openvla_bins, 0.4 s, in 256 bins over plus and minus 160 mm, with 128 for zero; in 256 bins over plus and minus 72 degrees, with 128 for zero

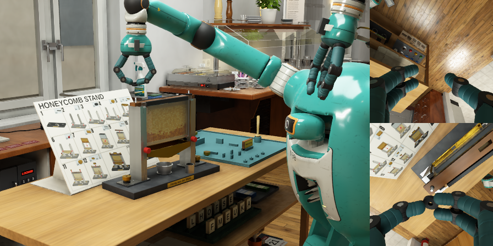R -145 -113 1406, -3 98 18, 99 0 16, 10, tips 0 -17 130, 12 11 130, -12 10 131. L 266 -65 935, -27 95 17, -3 17 -99, 38, tips 0 28 146, 12 -27 146, -12 -27 147. Base. Camera 480, 0 -98 -19

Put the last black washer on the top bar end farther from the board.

127 134 129 117 147 142 0 128 128 128 128 128 128 128 128 128 128 128 128 128 128 128 77 128 128 128 128 128 128 128 128 128 128 128 128
